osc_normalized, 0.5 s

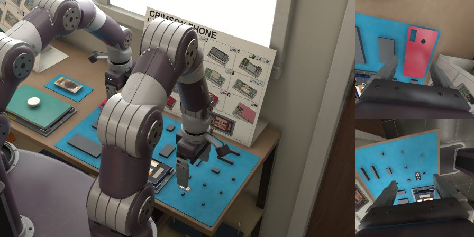R 389 -161 79, 1 1 -100, -100 1 -1, 94. L 541 175 55, 0 -1 -100, 100 -2 0, 84. Base. Camera -397 -586 1066, 63 38 -67, 52 -85 1

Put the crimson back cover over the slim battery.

[0.035, -0.662, 0.110, 0.000, 0.000, 0.000, -1.00, 0.042, -0.004, -0.039, 0.000, 0.000, 0.000, -0.78, 0.000, 0.000, 0.000]
